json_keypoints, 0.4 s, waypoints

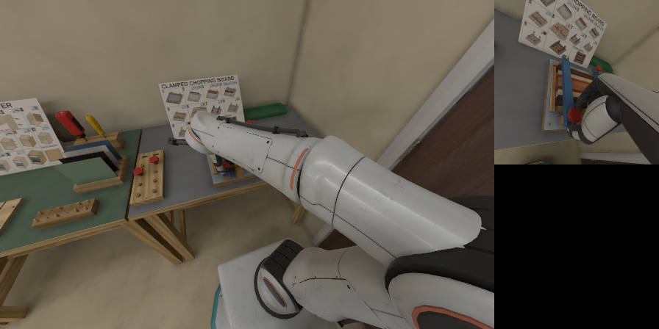R 478 69 109, 1 0 -100, 88 -48 1, 27, tips 17 33 176, 21 99 178, 9 63 92, -14 61 82, -31 58 74. Base. Head -19 47. Camera 16 130 595, 65 -22 -73, -33 -94 0
{"arm": {"points": [476.1, 68.8, 229.0, 457.1, 80.3, 108.8, 498.2, 58.1, 109.2], "thumb": [17.1, 33.3, 176.1], "index": [21.3, 99.5, 177.5], "middle": [9.2, 63.1, 92.2], "ring": [-14.5, 60.5, 81.6], "little": [-31.4, 58.0, 73.9]}, "base": [0.0, 0.0, 0.000], "head": [-0.334, 0.817]}

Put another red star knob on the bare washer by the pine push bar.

{"arm": {"points": [477.1, 71.3, 241.5, 458.0, 82.5, 121.3, 499.1, 60.7, 121.8], "thumb": [21.1, 33.3, 176.1], "index": [21.3, 98.7, 177.6], "middle": [9.2, 62.8, 100.5], "ring": [-14.4, 59.9, 90.5], "little": [-30.2, 55.5, 83.0]}, "base": [0.2, -0.1, 0.000]}
